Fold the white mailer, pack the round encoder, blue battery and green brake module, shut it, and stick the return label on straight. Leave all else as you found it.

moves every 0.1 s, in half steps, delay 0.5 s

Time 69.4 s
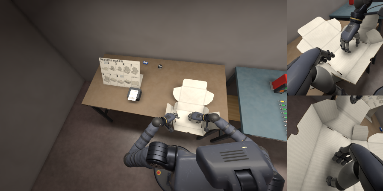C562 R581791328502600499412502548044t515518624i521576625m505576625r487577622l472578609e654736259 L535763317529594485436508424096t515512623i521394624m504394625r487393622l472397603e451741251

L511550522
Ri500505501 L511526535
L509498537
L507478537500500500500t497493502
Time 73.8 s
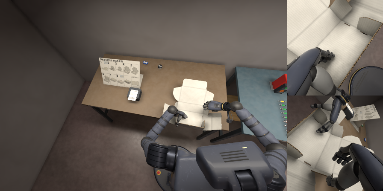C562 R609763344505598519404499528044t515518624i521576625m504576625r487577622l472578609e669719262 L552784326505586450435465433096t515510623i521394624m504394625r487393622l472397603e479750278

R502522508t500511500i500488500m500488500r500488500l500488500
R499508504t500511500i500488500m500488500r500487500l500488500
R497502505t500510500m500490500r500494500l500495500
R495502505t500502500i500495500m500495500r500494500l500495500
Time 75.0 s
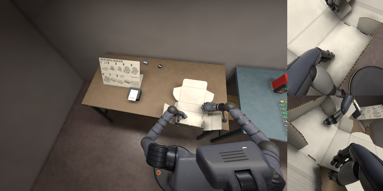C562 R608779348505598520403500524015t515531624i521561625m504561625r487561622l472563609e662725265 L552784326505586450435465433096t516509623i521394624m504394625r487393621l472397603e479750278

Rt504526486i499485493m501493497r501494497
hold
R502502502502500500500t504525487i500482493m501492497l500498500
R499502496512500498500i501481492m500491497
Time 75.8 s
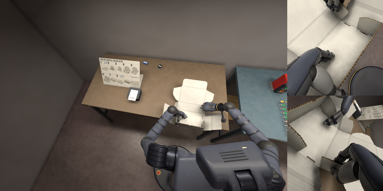C562 R606779348505598521403500523000t516543621i518555624m505556624r487556622l473557609e662725265 L552784326505586450435465433096t516509623i521394624m504394625r488393622l472397603e479750278

R496508480529500492500 Lt497495500
R496510480529500494500
R496512480529500494500 Lt498496501
R496514480529500492500i497481491r501495498 Lt497498500
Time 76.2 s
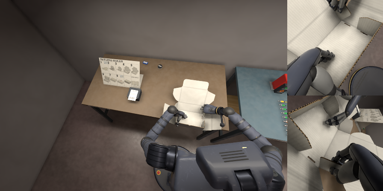C562 R605779345509592537403500524000t516542622i521554624m504555624r488555621l473554609e665726259 L552784326505587450435465433096t516511623i521394624m504394625r488393622l472397603e479750278

R496518480527500493500 Lt498498500
R496520480527500493500
R496520480527502493500 Lr497498500
R496522482527502493500 Lr497497500
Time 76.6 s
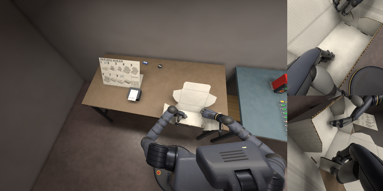C562 R604779341514581557403500524000t516542622i523554625m504555624r487555622l473553609e667728248 L552784326505586450435465433096t515508623i521394624m504394625r488394622l472397603e479750278

R499522484525500493500
R500520488521500494500 Lt498498501r496497500
R500518490520502496500
R501516494512502498500 Lt499498501r496496499
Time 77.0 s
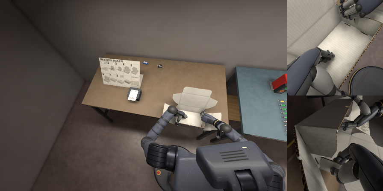C562 R603781337517565574403500523000t515542622i519554625m504555624r487555621l473553609e664733236 L552784326505587450435465433096t515508623i521394624m504394625r488394622l472397603e479750278

hold
hold
Rt504528485i500480490m501491496r501496499
hold
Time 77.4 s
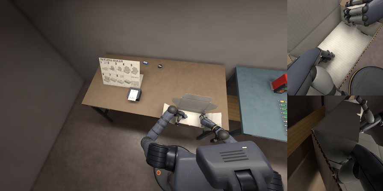C562 R603783335520549585403500523000t515542622i519554625m504555624r487555621l473553609e658739225 L552784326505587450435465433096t515509623i521394624m504394625r488394622l472397603e479750278

Lr496496499
R502512500e481510485
Re472516481
Re471516479
Re469516480 Lr496496500
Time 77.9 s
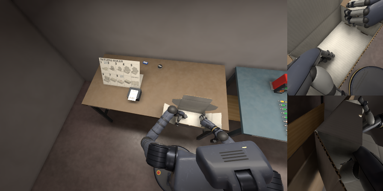C562 R603783334521546586403500523000t515542622i520554625m504555624r488555622l473553609e655740222 L552784326505586450435465433096t515510623i521394624m504394625r488394622l472397603e479750278

Re467516480 Lr496496500
Re465516480 Lt499497500
Re459516480 Lr496495499
Re453518479
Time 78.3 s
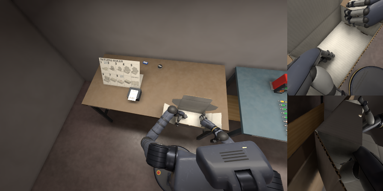C562 R603783334521546587403500524000t516542622i521554625m504554624r488555622l473553609e653742220 L552784326505586450435465433096t515510623i521394624m504394625r488394621l472397603e479750278

Re449518480
Re447516482
hold
hold
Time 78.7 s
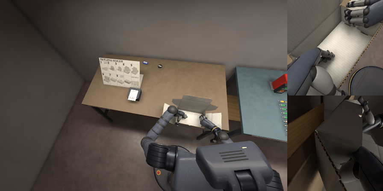C562 R603783334521546587403500524000t516542622i521554625m504554624r488555622l473553609e646745217 L552784326505586450435465433096t515509623i521394624m504394625r488394622l472397603e479750278

hold
L495496487t499492503i500511501m500508500r499505500l500506503
L491470477t499493502i500516501m500513500r499511500l500510505
L494432479t500496501i500514500m500512500r501513500l500510505e502498508
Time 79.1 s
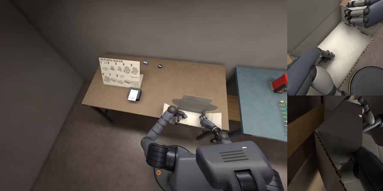C562 R603783334521546586403500524000t516542622i521554625m504554624r488555622l473553609e635749213 L552784326505586450435465433096t515508623i521394624m504394625r488394622l472397603e479750278

L493406485t500501500i500512500m500512500r501511500l500512503e506496519
L484400491i500513500m500512500r501512500l500511502e496490531
L473410497500504500500i500513500m500512500r500512500l500513500e470476543
Rt504528485i498479489r500497499 L470442504512510498500i500512500m500512500r500512500l500511500e455474529
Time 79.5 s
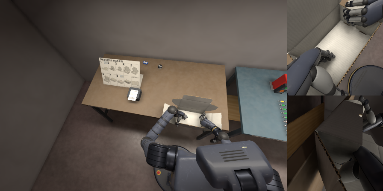C562 R603783334521546586403500524000t516542622i521554625m504554624r488554622l473553609e634749212 L551783324504585448435463434090t515505624i521401625m504398625r486395622l472401605e479750278

L473474507524516495500i500512500m500512500r500512500l500511500
L477490509527518494500i500505500m500512500r500512500l500505500
L480492512529518494500i500505500m500505500r500511500l500504500
L481492518529518492500i500502500m500505500r500505500l500502500
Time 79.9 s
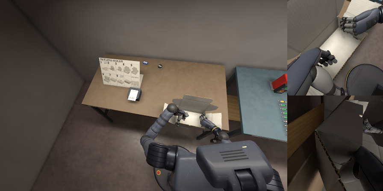C562 R603783334521546586403500524000t516542622i521554625m504554624r488554622l473553609e634749212 L548763321504585447435462435072t515504625i521419625m504414625r487412622l473416610e478749281

L482494522529520492500t501485501i500507498m500502499r500503500
L482496524529520494500t500497500i500501500m500503500
L483496526529518494500t500492499
L483496528529518492500t500494499i500497501
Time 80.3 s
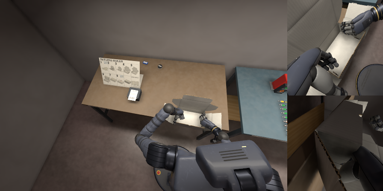C562 R603783334521546587403500524000t516542622i522554625m504554624r487554622l473553609e634749212 L542757323502593463426476437060t515504625i521431625m504429625r487427622l472428609e469745284

L486496529529518492500t500490499
L486496529529518494500t500486500
L484498532529518494500t500485500
L482500532529518492500t500493500i500502500m500501500
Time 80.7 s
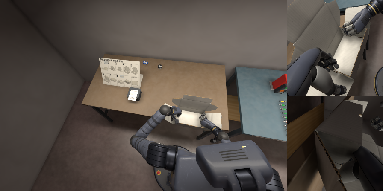C562 R603783334521546586403500524000t516542622i522554625m504554624r487554622l473553609e634749212 L538756329503599485416494445049t515497625i521435625m504432625r487432622l472430609e461742281

L482500532529518492500t501481496i499510497m500505498
L482500532529518494500t500497500i500499500m500499500e478488480
L482500530529518494500t501492499i500502500m500501500e478488482
L479500529529518494500t500504502i500494502m500497501e474484483
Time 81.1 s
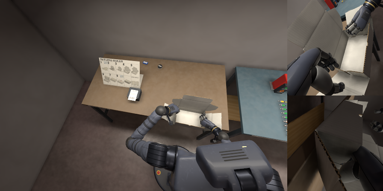C562 R603783334521546586403500524000t516542622i522554625m504554624r487554622l473553609e634749212 L534755336507600507410509458037t515484624i521433625m504433625r487432622l472430609e454739277

L475502529529518494500t500502501e474480485
L473502530529518492500e474480485
L473504528529520492500e479482486
L470504524529520494500
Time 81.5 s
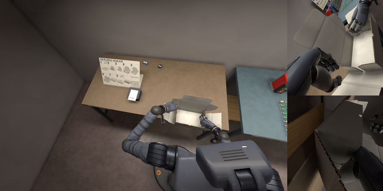C562 R603783334521546586403500524000t516542622i522554625m504554624r487554622l473553609e634749212 L530755343515595527406522475021t515471623i521436624m504435624r487432622l472430609e448735273

L466504523529518494500
L463504520529518494500
L461506518529516492500
Ri498478488 L449514518520512486500
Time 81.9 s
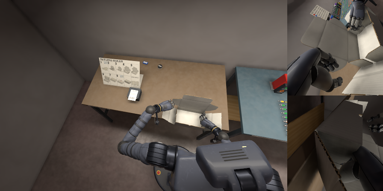C562 R603783334521546587403500524000t516542622i522554625m504554624r487554622l473553609e634749212 L525754350525586545405531494026t515473624i521433626m504433625r487432622l472430609e442731270

L436526519508508478500
L438546517499504474500
L450562514494500473500
L473572509494500479500
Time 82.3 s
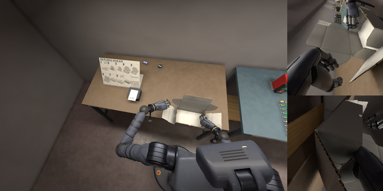C562 R603783334521546586403500524000t516542622i522554625m504554624r487554622l473553609e634749212 L517754355536573558407534515026t515473624i521433626m504433625r487432622l472430609e439730266

L496572503495500487500
L530550496
L555520489e518514490
L560486486e503504485
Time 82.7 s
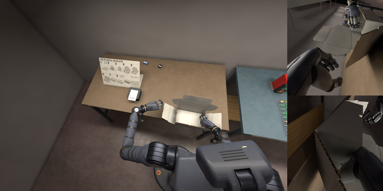C562 R603783334521546586403500524000t516542622i520554624m504554624r487554622l473553609e634749212 L505762359551562560416549521026t515474624i521433626m504433625r487432622l472430609e445736261

L558464484e497500484
L562462483500500502500e497500486
L570474484501500506500e502502491
L574488483502500510500e505502497
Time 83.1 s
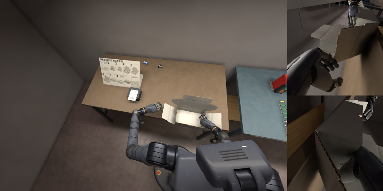C562 R603783334521546586403500524000t516542622i520554624m504554624r487554622l473553609e634749212 L507774358557558559421558520026t515474624i521433626m504433625r487432622l472430609e454742263

L574498483505500513500e504502501
Rm500491495r500498500 L570504484506500519500
L564506485505500524500
L556508485506502529500
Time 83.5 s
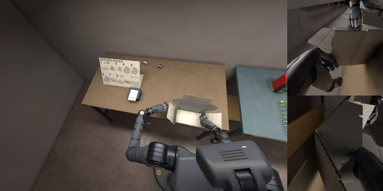C562 R603783334521546586403500524000t516542622i520554624m504554624r487554622l473553609e634749212 L520768355555559559419556520026t515474624i521433626m504433625r487432622l472430609e454743259

L550508486509502533500
Rr501496499 L543512489509500533500
L535520491509500533500
L525532493507500533500i501494501
